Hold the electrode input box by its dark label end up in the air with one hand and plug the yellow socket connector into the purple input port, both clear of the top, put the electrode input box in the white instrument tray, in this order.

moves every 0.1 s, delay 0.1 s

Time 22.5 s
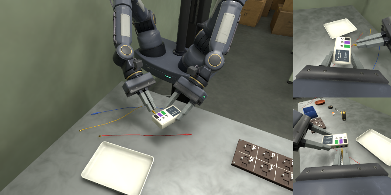C541 R508641393548557434419500442005e476569501 L525642389439564453439500579056e585547465

hold
hold
R500499501
hold
hold
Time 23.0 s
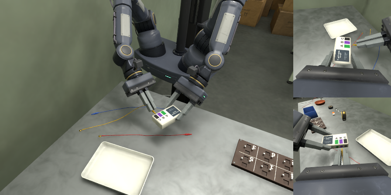C541 R509641393548557434419500441005e476569501 L525642389439564453439500579055e585547465

R502499500
R503499498
R503499498
R502499499
R502499499
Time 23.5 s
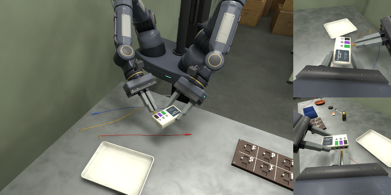C541 R509641392548557434419500441005e478570500 L525642389439564453439500579055e585547465

R502499499
R502499499 L499499501
R502499499 L499499502
hold
hold
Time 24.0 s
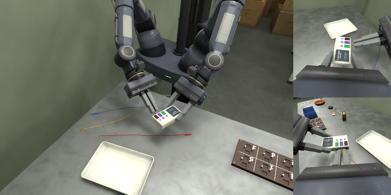C541 R510641391548558434419500441005e479570499 L525642389439564453439500579055e585547465

hold
hold
R502498499 L498499503501502501500
R503498498 L497499504501503501500
R505498496 L496500504501504501500
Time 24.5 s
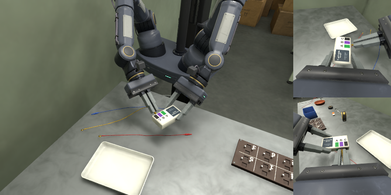C541 R511641391548558434419500441005e479570499 L525642389439564453439499579055e584547465

R506497495 L495500506501504501500
R507497495 L494500507502505501500
R507496495
L494500507501505501500
hold
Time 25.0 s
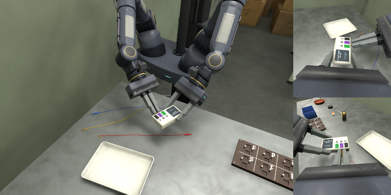C541 R512641389547559434419500441005e481571498 L525642389438564454439498580055e584547465

R504498498 L494500507500504501500
R502498500 L496500506500502500500
R501499502 L497499504499500499500
R499500503 L499499502498499499500
L500499501499499499500
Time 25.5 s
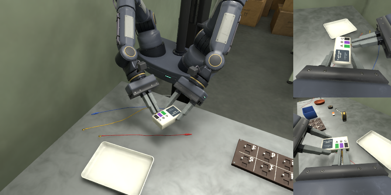C541 R511641390548558434419500442005e479571499 L525642389439564453439500579055e585547465

L501499500
hold
hold
L500499501
R500499502500500500515 L500499501500500500500
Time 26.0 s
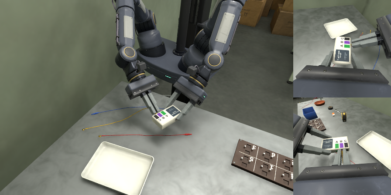C541 R511641390548557434419500442005e479571499 L525642389439564453439500579055e585547465

hold
R500498501
hold
hold
hold
hold
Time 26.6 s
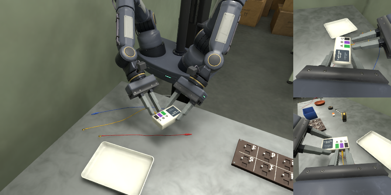C541 R511641390548557434419500442020e479571499 L525642389439564453439500579055e585547465

hold
R493489510
R486479519
R475472527
R470475531 L498499500
R465477532 L488500492499496500500
